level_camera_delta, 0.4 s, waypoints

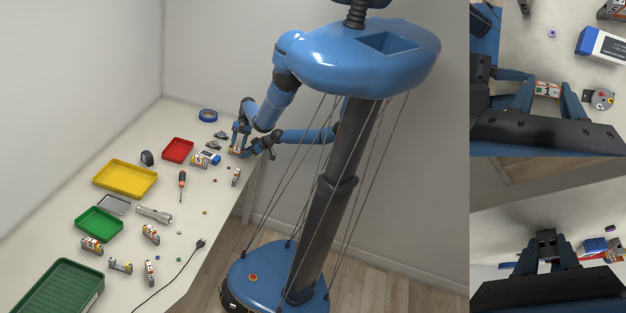R 218 1327 1781, -62 74 26, -38 0 -92, 35. L 172 1286 1787, -12 94 -30, -93 0 37, 45. Base. Camera 2158, 7 60 79, 99 -12 0

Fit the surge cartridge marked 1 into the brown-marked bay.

R500500500500500500466 L500513496500500499490 B500500500
